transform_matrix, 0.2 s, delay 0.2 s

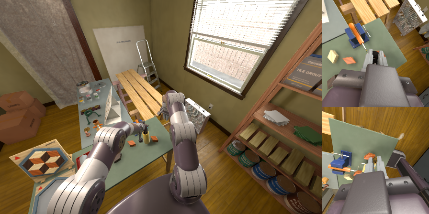R 537 -400 1090, 1 0 -100, -88 -47 0, 13. L 549 -200 1093, 51 -41 -76, -62 -79 0, 18. Base. Camera 15 -45 1810, 64 -37 -68, -50 -86 0
right matrix: 0.466 -0.885 0.006 0.537 -0.885 -0.466 -0.001 -0.400 0.004 -0.005 -1.000 1.090; gripper: 0.013
left matrix: 0.596 -0.618 0.513 0.549 -0.464 -0.786 -0.408 -0.200 0.656 0.005 -0.755 1.093; gripper: 0.018
base: 0.000 0.000 0.000

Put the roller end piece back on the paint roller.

right matrix: 0.466 -0.885 0.005 0.538 -0.885 -0.466 -0.001 -0.401 0.003 -0.004 -1.000 1.089; gripper: 0.000
left matrix: 0.596 -0.617 0.513 0.548 -0.464 -0.787 -0.407 -0.200 0.655 0.005 -0.755 1.081; gripper: 0.000
